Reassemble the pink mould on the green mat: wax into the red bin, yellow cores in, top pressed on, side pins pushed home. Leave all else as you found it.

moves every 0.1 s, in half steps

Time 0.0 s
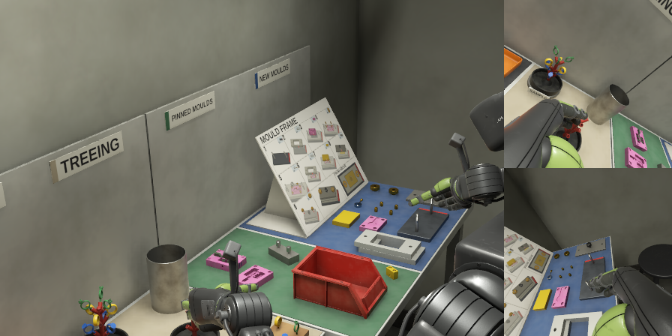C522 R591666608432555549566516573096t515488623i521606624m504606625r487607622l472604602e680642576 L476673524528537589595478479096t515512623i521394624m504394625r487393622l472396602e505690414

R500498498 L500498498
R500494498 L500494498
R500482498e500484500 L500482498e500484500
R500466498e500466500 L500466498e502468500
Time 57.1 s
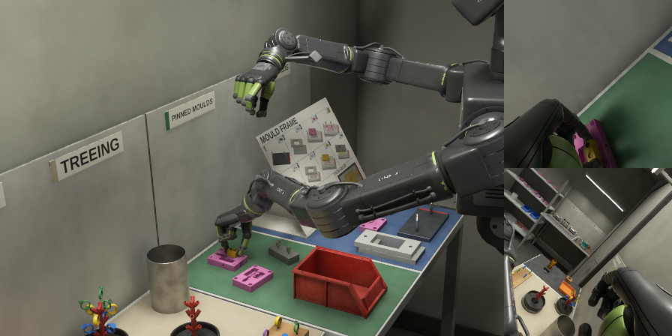C522 R493616618476590464461457418013t517528606i518567608m506543574r490540566l478539560e576605685 L477705624490599489584503446011t514471624i515435625m507455563r489458556l478458551e530642545

L502494496
L502488498498500504500
L504482500494500510500
L506482500491500514500
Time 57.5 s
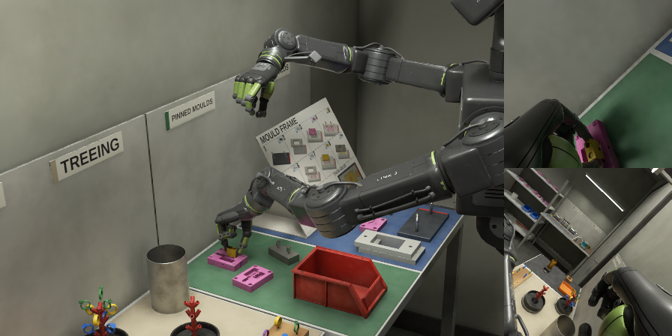C522 R493616618476590464461457418013t517528606i518567608m506543574r490540566l478539560e576605685 L477704624488599488584503446011t515472624i515436625m507455563r489458556l478458551e530642545

L506486500487498521500
L506488502483498525500
L506488504483498525500
L504490500485498523500
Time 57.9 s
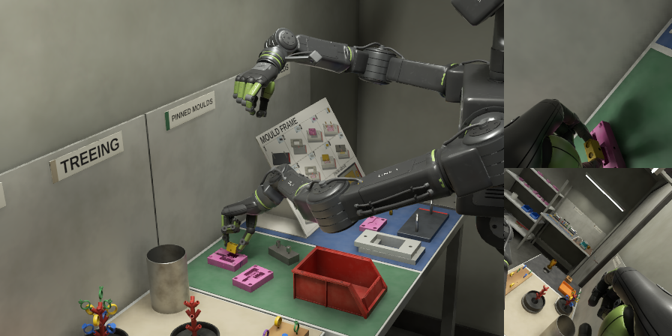C522 R493616618476590464461457418013t517528606i518567608m506543574r490540566l478539560e576605685 L478701625472593476584512446011t515472624i515436625m507455563r490458556l478458551e532641549

L504492500489498517500e507492524
L504494498492498510500
L502494498496500506500
hold
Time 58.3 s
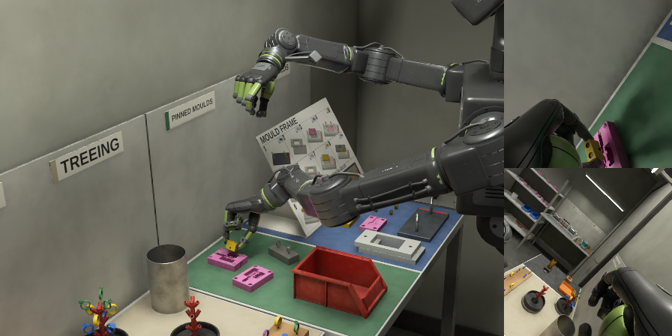C522 R493616618476590464461457418013t517528606i518567608m506543574r490540566l478539560e576605685 L478700625464589470583516446011t515472624i515436625m507455563r489458556l478458551e532640552

hold
hold
hold
L504502498502506500500
L504506496502510500500
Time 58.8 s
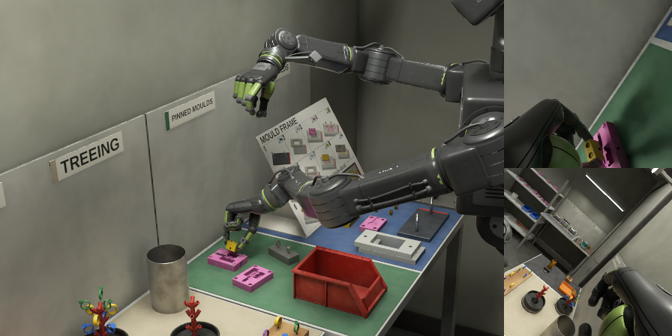C522 R493616618476590464461457418013t517528606i518567608m506543574r490540566l478539560e576605685 L478700625463588471582516445011t515472624i515436625m507455563r489458556l478458551e532640552

L504510496502508500500
L504510496502504500500
L502508498
L502506498
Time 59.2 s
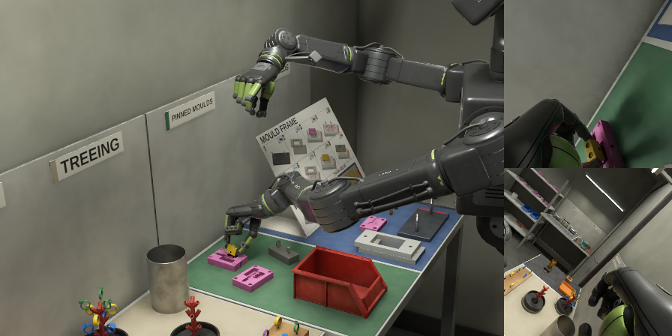C522 R493616618476590464461457418013t517528606i518567608m506543574r490540566l478539560e576605685 L478703625462589474580517442011t515472624i515436625m507455563r489458556l478458551e532642550

L502504498
L502504496
L504502496
L506500494498500498500
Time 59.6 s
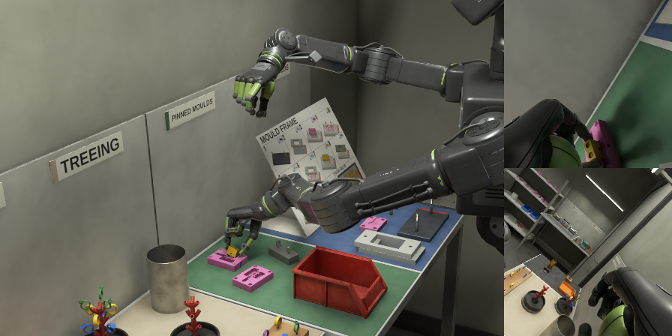C522 R493616618476590464461457418013t517528606i518567608m506543574r490540566l478539560e576605685 L478704625462589474580517442011t515471624i515435625m507455563r490458556l478458551e532642550

L502500496492500490500
L496500500487500481500
L498500502489500482500
L500498502
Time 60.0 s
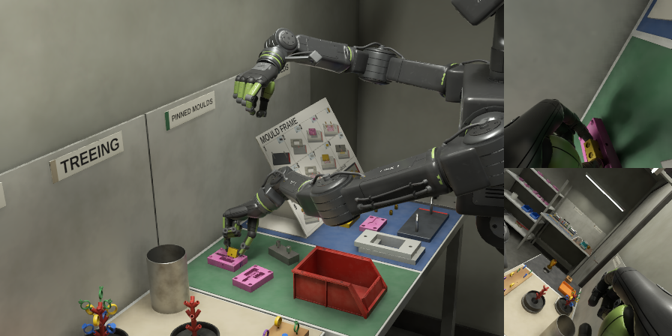C522 R493616618476590464461457418013t517528606i518567608m506543574r490540566l478539560e576605685 L478704625472590467581504441011t515472624i515436625m507455563r489458556l478458551e533640554

L504498502500500496500
L502496500504500496500
L500496496516500489500
L498498490525500483500
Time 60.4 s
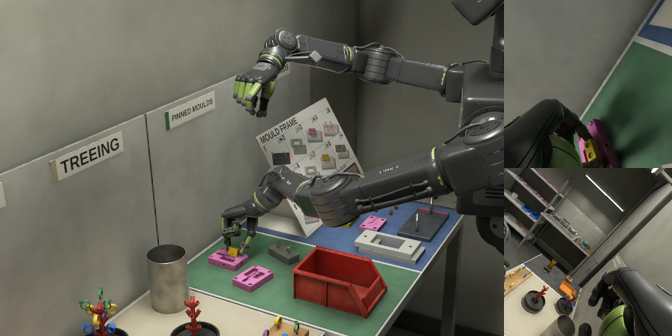C522 R493616618476590464461457418013t517528606i518567608m506543574r490540566l478539560e576605685 L478704625476593471581503441011t515472624i515436625m507455563r489458556l478458551e533640553

L495500486531500479500
L495500488529500479500
L498504490519500487500
L500506494510500494500
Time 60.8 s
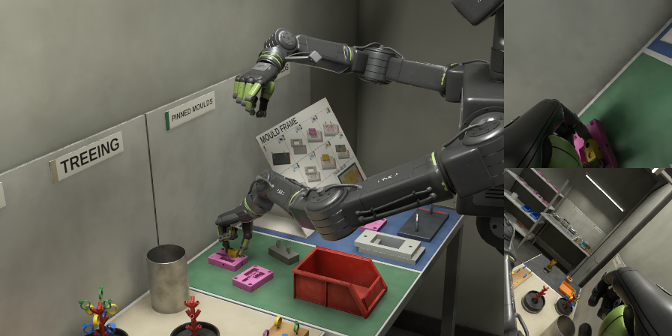C522 R493616618476590464461457418013t517528606i518567608m506543574r490540566l478539560e576605685 L478705624489599490581503442011t515471624i515436625m507455563r489458556l478458551e530643544

L502504496504500498500
L502504498
hold
Lt505476491i504523491r500499500
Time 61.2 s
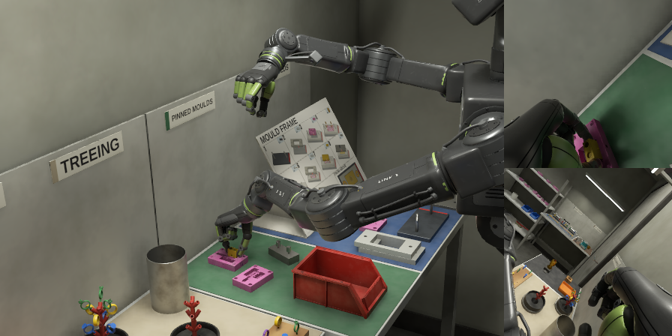C522 R493616618476590464461457418013t517528606i518567608m506543574r490540566l478539560e576605685 L478705624490599491581503442011t514471624i515435625m507455563r490458556l478458551e530643543

hold
L502504496
hold
L502502498
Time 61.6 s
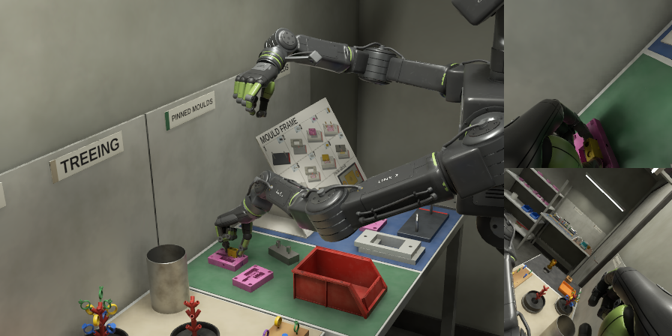C522 R493616618476590464461457418013t517528606i518567608m506543574r490540566l478539560e576605685 L478705624490599491581503442010t515471623i516435625m507455563r490457556l478458551e530643543

L502498498
L504492498500500502500
L504488498498500504500e496490502
L504484500494500510500
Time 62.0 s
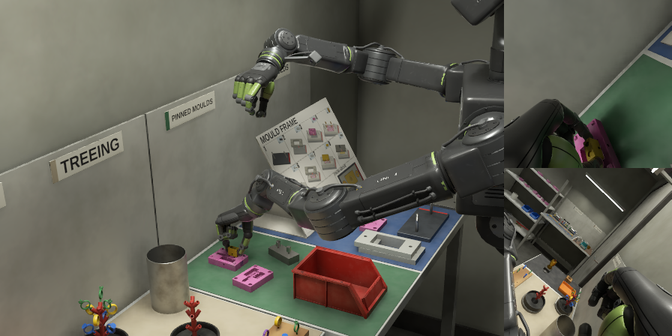C522 R493616618476590464461457418013t517528606i518567608m506543574r490540566l478539560e576605685 L478704624488599490581504442011t516471624i516435625m507455563r490457556l478458551e530642543

L504482500491498516500
L506486500489498521500
L506486502485498525500
L506488502485498527500
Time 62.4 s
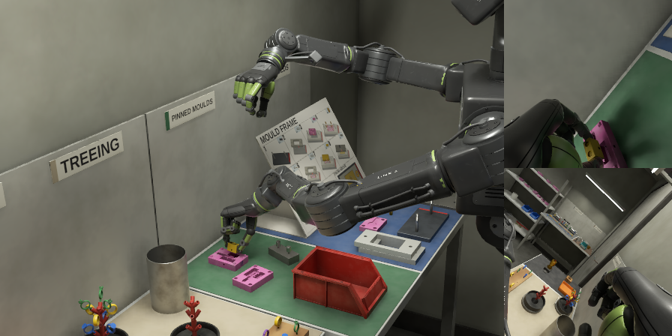C522 R493616618476590464461457418013t517528606i518567608m506543574r490540566l478539560e576605685 L478701624472594480581512442011t516471624i516435625m507455563r490457556l478458551e530641546

L506488502487498525500
L504492500489500517500
L504496498492500510500
L502496498
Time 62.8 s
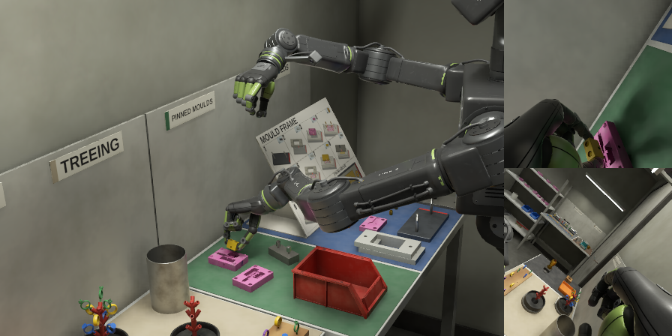C522 R493616618476590464461457418013t517528606i518567608m506543574r490540566l478539560e576605685 L478700625462589474580517442011t516471624i516435625m507455563r490457556l478458551e531641549

hold
hold
L504502498500502504500
L506508500498504508500
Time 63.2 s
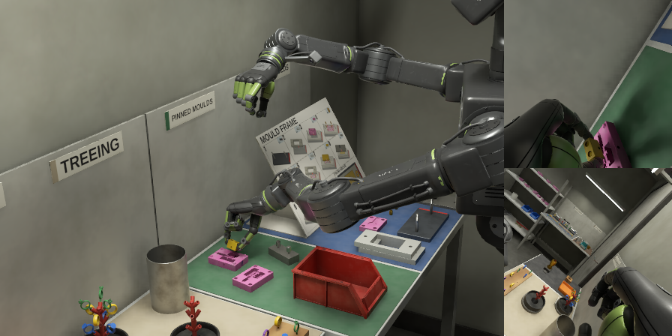C522 R493616618476590464461457418013t517528606i518567608m506543574r490540566l478539560e576605685 L478700625460588474579518441011t516471624i516435625m507455563r490457556l478458551e532642549

L506512498
L504510498
L502508496
L502506498
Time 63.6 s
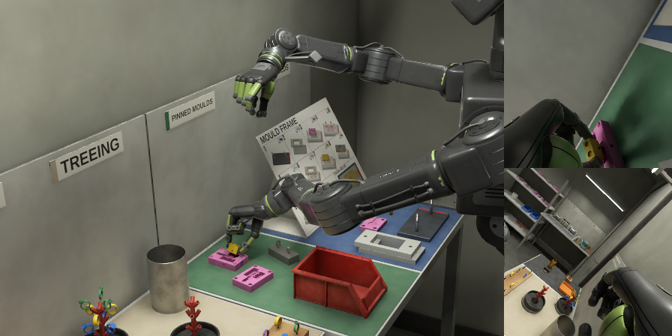C522 R493616618476590464461457418013t517528606i518567608m506543574r490540566l478539560e576605685 L479703625459587474578519440011t516471624i516435625m507455563r490457556l478458551e533643549

L502504498
L502504496
L504502494
L504498494500500498500
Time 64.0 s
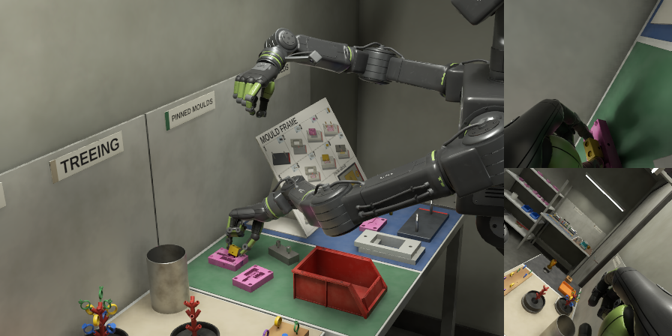C522 R493616618476590464461457418013t517528606i518567608m506543574r490540566l478539560e576605685 L479704625459587474578519440011t516471624i516435625m507455563r490457556l478458551e533644549

L502498496494500490500
L496500500487500481500
L498500504487500483500
hold
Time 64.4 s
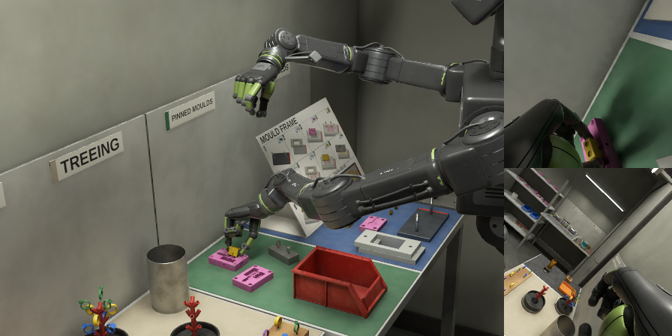C522 R493616618476590464461457418013t517528606i518567608m506543574r490540566l478539560e576605685 L479704625468589467579506439011t516471624i516435625m507455563r490457556l478458551e534642553

L504496502500500496500
L504496500506500496500
L500496496516500489500
L498498490525500483500e482500463
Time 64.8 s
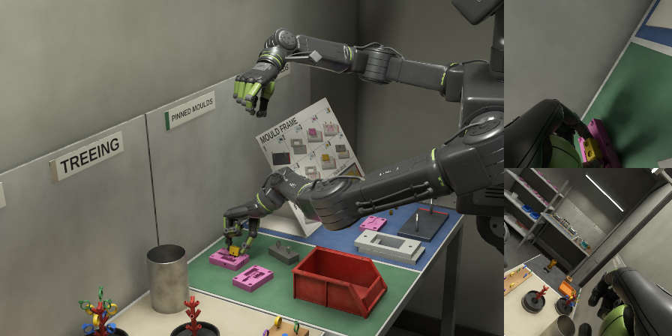C522 R493616618476590464461457418013t517528606i518567608m506543574r490540566l478539560e576605685 L479704625474593474580506440011t516471624i516435625m507455563r490457556l478458551e533642552

L495498488529500479500
L496498490529500479500
L498502492521500485500
L500504494
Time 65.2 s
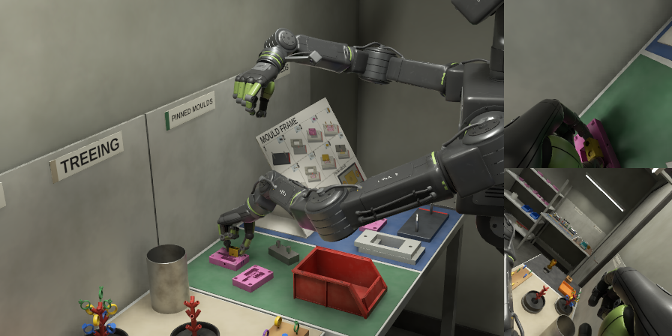C522 R493616618476590464461457418013t517528606i518567608m506543574r490540566l478539560e576605685 L478704625485598490580506441010t517471623i516435625m507455563r490457556l478458551e530643543

hold
L502506496500500500500
hold
hold
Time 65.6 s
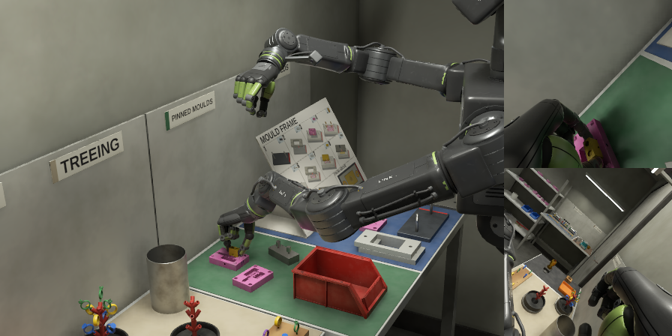C522 R493616618476590464461457418013t517528606i518567608m506543574r490540566l478539560e576605685 L479705625486599491580506441010t516470623i516435625m507455563r490457556l478458551e530643543

L500506496
hold
hold
hold
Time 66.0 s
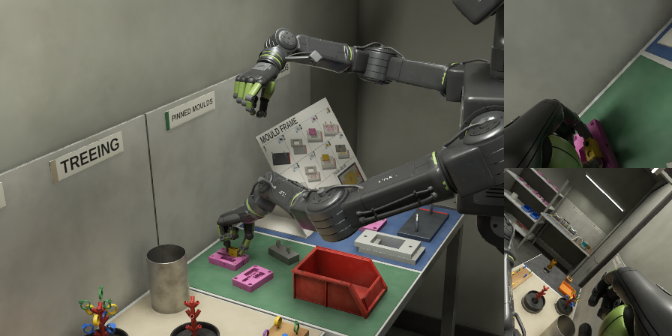C522 R493616618476590464461457418013t517528606i518567608m506543574r490540566l478539560e576605685 L478705625486599491580506441010t515470623i516435625m507455563r490457556l478458551e530643543

hold
Lt504478493
hold
hold
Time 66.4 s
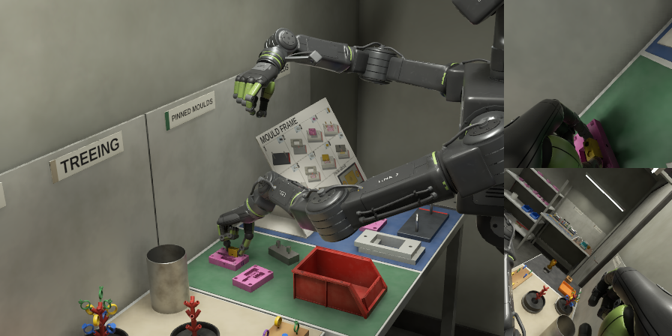C522 R493616618476590464461457418013t517528606i518567608m506543574r490540566l478539560e576605685 L478705625486599491580506441010t516470623i516435625m507455563r490457556l478458551e530643543

hold
hold
L502504496
L502500496
L502496496
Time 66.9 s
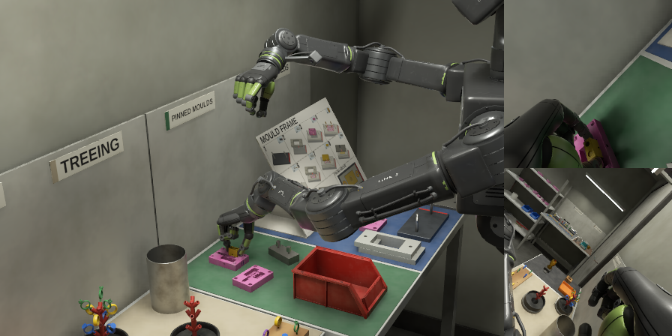C522 R493616618476590464461457418013t517528606i518567608m506543574r490540566l478539560e576605685 L478705625486599491580506441010t516471624i516435625m507455563r490457556l478458551e530643543

L504490496498500504500
L504484498494500510500
L504482500491498516500
L506484500487498523500
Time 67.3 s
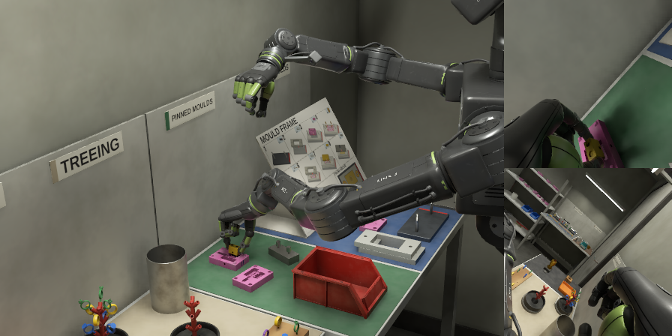C522 R493616618476590464461457418013t517528606i518567608m506543574r490540566l478539560e576605685 L478702625480597487580509441011t517471624i516435625m507455563r490457556l478458551e530642543

L506488502485498527500
L506490502485498527500
L506490500487498523500
L504492500491498516500
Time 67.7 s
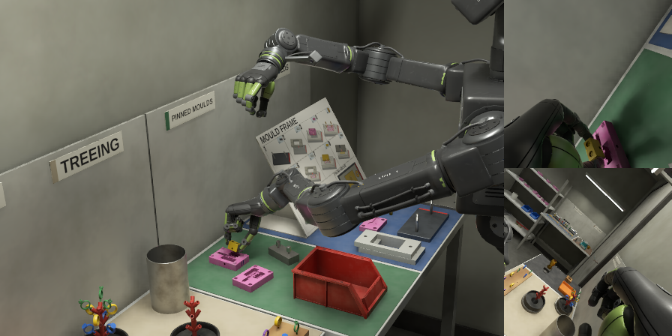C522 R493616618476590464461457418013t517528606i518567608m506543574r490540566l478539560e576605685 L479700625463590477579517441011t518471624i516435625m507455563r490457556l478458551e531642547

L502494500495500512500
L502496498496500506500
hold
hold
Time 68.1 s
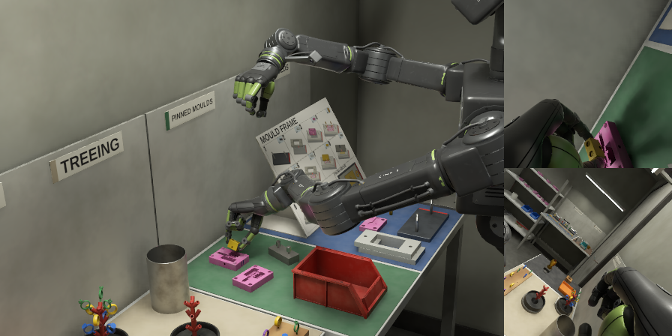C522 R493616618476590464461457418013t517528606i518567608m506543574r490540566l478539560e576605685 L479700625458587474578519440011t518471624i516435625m507455563r490457556l478458551e532643549

hold
L502502498500504498500
L504506498500508496500
L504508496500506496500
L502508496
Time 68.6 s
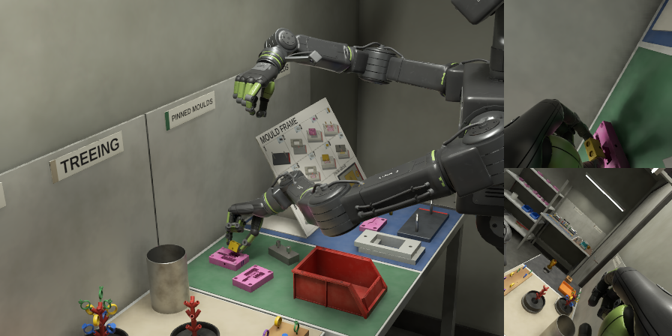C522 R493616618476590464461457418013t517528606i518567608m506543574r490540566l478539560e576605685 L479701625459588475576517437011t518471624i516435625m507455563r490457556l478458551e532643548

L500508496
L502506498
L504504498
L504504498t501477492i503524491
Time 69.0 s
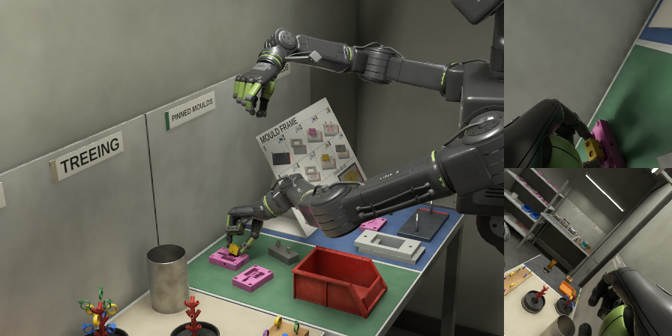C522 R493616618476590464461457418013t517528606i518567608m506543574r490540566l478539560e576605685 L479703625459588475576517437011t518471624i516435625m507455563r490457556l478458551e533644548

L504502496
L504500496498500498500e496492504
L500500496491500488500
L496498500485500481500
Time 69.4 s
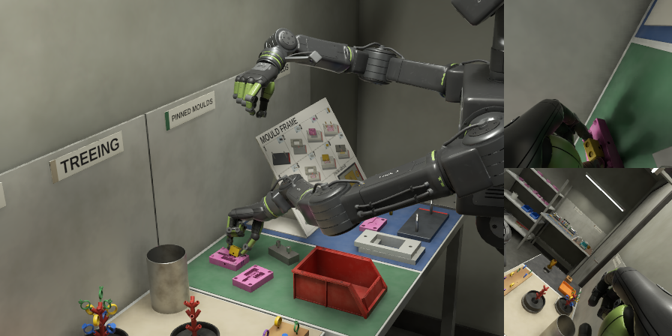C522 R493616618476590464461457418013t517528606i518567608m506543574r490540566l478539560e576605685 L479704624462589473576513437011t517471624i515435625m507455563r490457556l478458551e532642549

L498498502489500482500
L502496502496500490500
L504496500
L502496500504500498500t500477492
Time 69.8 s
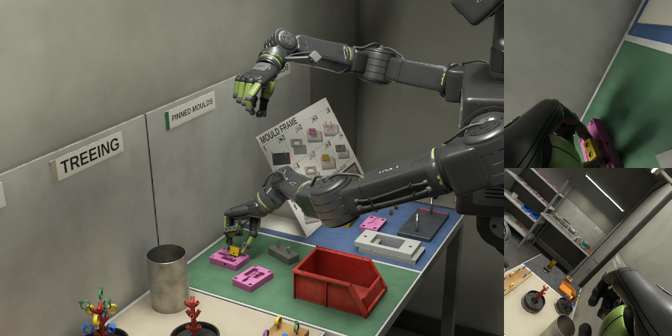C522 R493616618476590464461457418013t517528606i518567608m506543574r490540566l478539560e576605685 L479704625470590468577503436011t517471624i515435625m507455563r490457556l478458551e533641553

L500498496516500489500
L498498490525500481500
L495500488529500479500
L495500488529500479500
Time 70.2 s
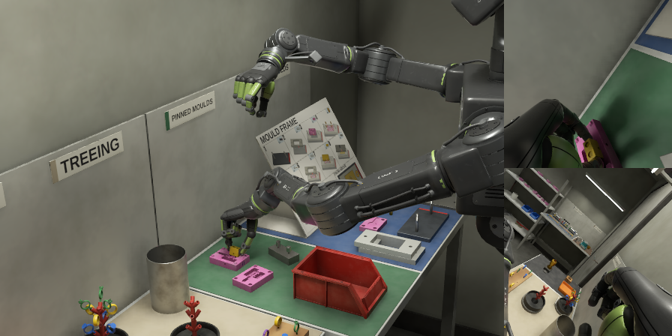C522 R493616618476590464461457418013t517528606i518567608m506543574r490540566l478539560e576605685 L479704625481596482578504437011t516471624i515435625m507455563r490457556l478458551e530642546

L498502492519500485500
L498502494510500494500
L500504496
hold
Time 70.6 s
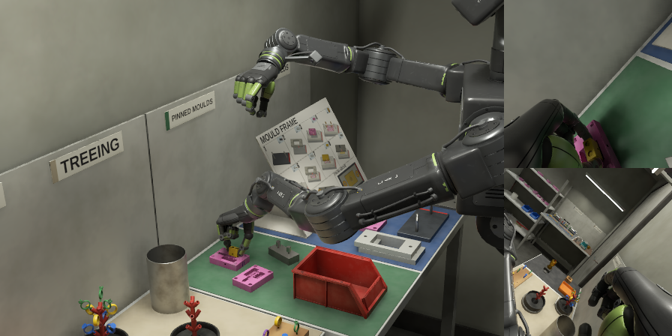C522 R493616618476590464461457418013t517528606i518567608m506543574r490540566l478539560e576605685 L478704625487599492578505437011t515471624i515435625m507455563r490457556l478458551e530643542

L502504496
hold
hold
L502498496
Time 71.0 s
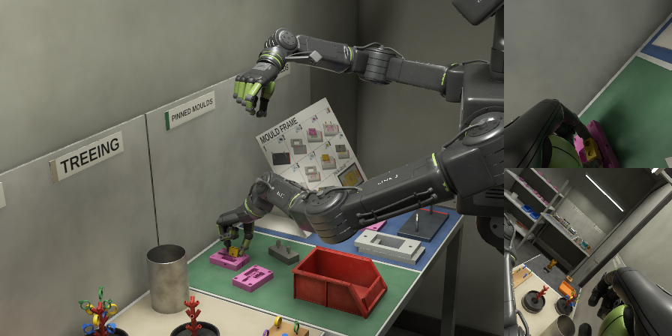C522 R493616618476590464461457418013t517528606i518567608m506543574r490540566l478539560e576605685 L479705625487599492578505437011t515471624i515435625m507455563r490457556l478458551e530643542

L502494496
L502492496
L502490498
L502490498
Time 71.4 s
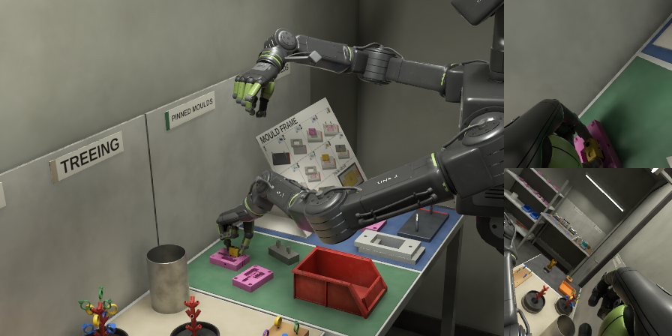C522 R493616618476590464461457418013t517528606i518567608m506543574r490540566l478539560e576605685 L478704624487599492578505437011t515471624i515435625m507455563r490457556l478458551e529643541

hold
hold
hold
L504496500498498508500
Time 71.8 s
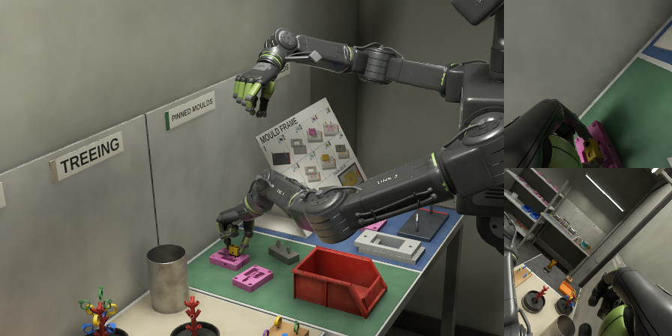C522 R493616618476590464461457418013t517528606i518567608m506543574r490540566l478539560e576605685 L479703624487599492578505437011t515471624i515435625m507455563r490457556l478458551e529643541

L506496500497498516500
L508498502495498522500
L508498500493496526500
L510496502493498526500e507502514
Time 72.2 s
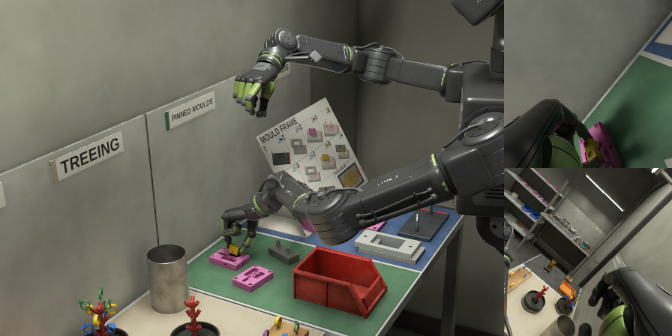C522 R493616618476590464461457418013t517528606i518567608m506543574r490540566l478539560e576605685 L479703625473595487578514439011t515471624i515435625m507455563r490457556l478458551e531644542

L506496500495498520500
L502498500497498512500
L502504498
L502504498
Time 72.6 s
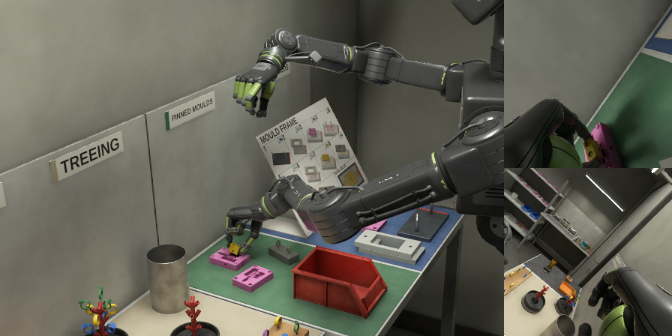C522 R493616618476590464461457418013t517528606i518567608m506543574r490540566l478539560e576605685 L479703625464592484577520439011t515471624i515435625m507455563r490457556l478458551e531645544

L502504496
L504502496
L506500496500500498500
L502498498493500488500
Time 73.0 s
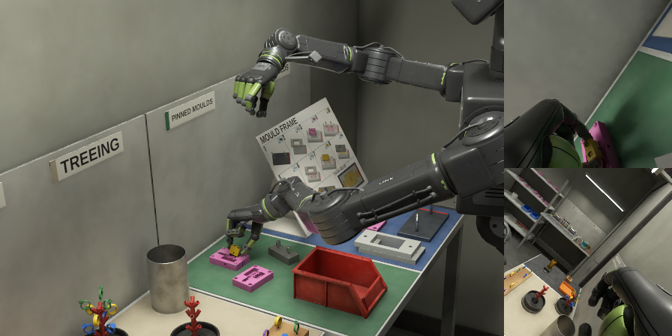C522 R493616618476590464461457418013t517528606i518567608m506543574r490540566l478539560e576605685 L480704625464592484577519439011t515471624i515435625m507455563r490457556l478458551e532645544

L496500500485500481500
L496498504487500485500
L500498504496500492500
L502496500500500496500
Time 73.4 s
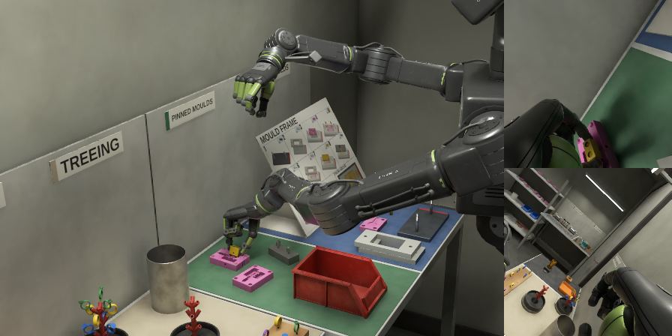C522 R493616618476590464461457418013t517528606i518567608m506543574r490540566l478539560e576605685 L479704626474594477578507438011t515471624i515435625m507455563r490457556l478458551e532642549

L504496498504500496500
L502496496516500489500
L498500492525500481500
L493500488531500479500
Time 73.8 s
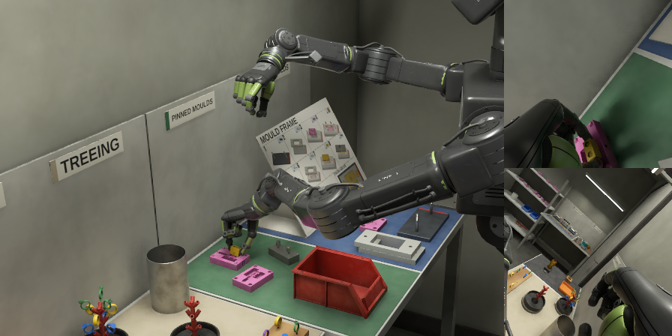C522 R493616618476590464461457418013t517528606i518567608m506543574r490540566l478539560e576605685 L479704626482597486579506439011t515471624i515435625m507455563r490457556l478458551e531643545

L495500488529500479500
L498502490519500485500
L500502494510500494500
L500504496
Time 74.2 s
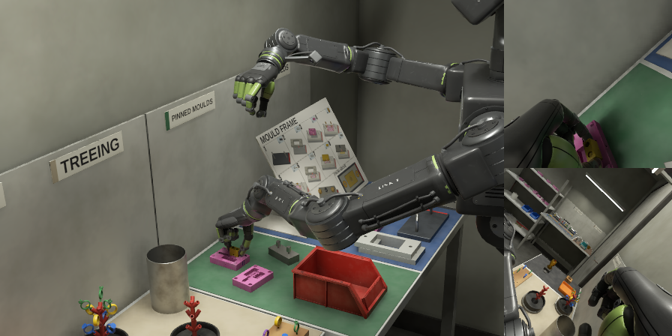C522 R493616618476590464461457418013t517528606i518567608m506543574r490540566l478539560e576605685 L479704625492600502580507440011t514471624i515435625m507455563r490457556l478458551e530645538

hold
hold
hold
L502504496t503483495i503519494
Lt501494499i501507499
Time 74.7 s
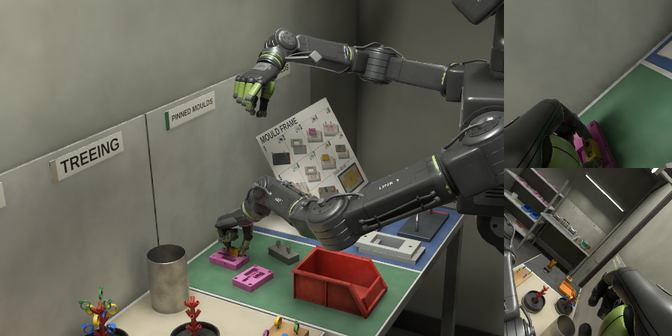C522 R493616618476590464461457418013t517528606i518567608m506543574r490540566l478539560e576605685 L479705625493600502580507440011t514471624i515435625m507455563r490457556l478458551e530645538

Lt500501500i500499500
Lt500503500i500497500
Lt500505500i500496499
Lt500511500i500492499m500501505r500501502l501502502
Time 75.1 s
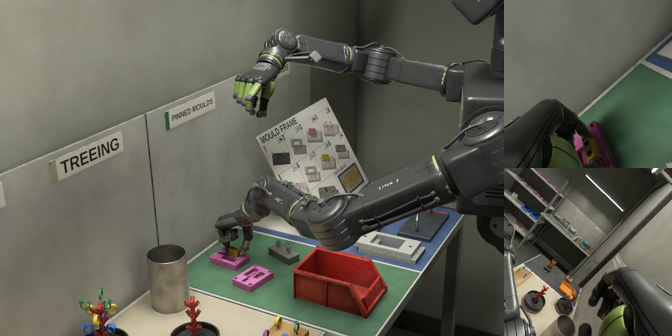C522 R493616618476590464461457418013t517528606i518567608m506543574r490540566l478539560e576605685 L479705625493600502580507440014t514472623i515431625m507455563r490457556l478458551e530645538

Lt501513501i500492500m500502507r500502506l500501503
Lt501513501i500495500m500501509r500501504l501502506
L504502496t501513501i500499500
L504502496t501512501i500501500m500499504r500500502l500500503
